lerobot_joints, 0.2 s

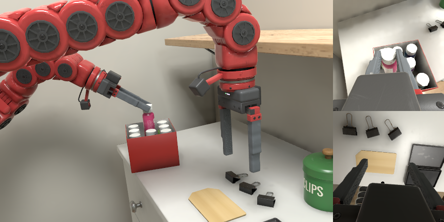R joints -46 33 28 1 -8 -33 -11, 680 -131 112, 0 0 -100, 0 -100 0, 80. L joints 29 8 28 36 80 -25 10, 605 222 154, 77 -27 -57, -32 -95 0, 28. Torso joints 777. Camera 369 -623 376, 32 91 -27, 93 -36 -11
{"right_j1.pos": -46.2, "right_j2.pos": 33.2, "right_j3.pos": 28.3, "right_j4.pos": 1.2, "right_j5.pos": -8.2, "right_j6.pos": -33.3, "right_j7.pos": -11.4, "right_grip.pos": 100, "left_j1.pos": 29.1, "left_j2.pos": 7.6, "left_j3.pos": 28.5, "left_j4.pos": 35.9, "left_j5.pos": 80.1, "left_j6.pos": -25.1, "left_j7.pos": 10.3, "left_grip.pos": 35, "t1.pos": 776.9}

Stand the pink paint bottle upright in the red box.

{"right_j1.pos": -46.2, "right_j2.pos": 33.2, "right_j3.pos": 28.3, "right_j4.pos": 1.2, "right_j5.pos": -8.2, "right_j6.pos": -33.3, "right_j7.pos": -11.4, "right_grip.pos": 100, "left_j1.pos": 26.2, "left_j2.pos": 4.7, "left_j3.pos": 29.4, "left_j4.pos": 36.2, "left_j5.pos": 69.9, "left_j6.pos": -23.4, "left_j7.pos": 13.9, "left_grip.pos": 22, "t1.pos": 777.0}
